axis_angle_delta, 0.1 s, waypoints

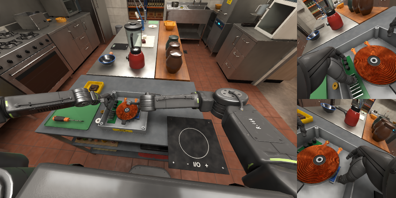R 463 99 111, -6 31 -95, 100 -2 -7, 40, tips 12 3 105, 13 75 105, 5 36 62, -8 34 55, -17 33 50. L 463 273 111, -6 -29 -96, -100 -4 7, 40, tips 13 -3 105, 12 -75 105, 5 -36 62, -9 -34 56, -18 -33 50. Base. Head 6 51. Camera 129 10 624, 62 6 -78, 10 -99 0

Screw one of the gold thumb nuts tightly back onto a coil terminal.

right position: 0.0 -0.1 1.8; rotation: -0.94 0.20 0.26 0.4; gripper: 4.0; thumb: 0.0 0.1 0.0; index: 0.0 0.0 0.0; middle: 0.0 0.0 0.0; ring: 0.0 0.0 0.0; little: 0.0 0.0 0.0
left position: 0.0 0.0 1.8; rotation: 0.96 -0.23 -0.16 0.5; gripper: 4.0; thumb: 0.0 -0.1 0.0; index: 0.0 0.0 0.0; middle: 0.0 0.0 0.0; ring: 0.0 0.0 0.0; little: 0.0 0.0 -0.1
base: 0.0 0.0 0.0
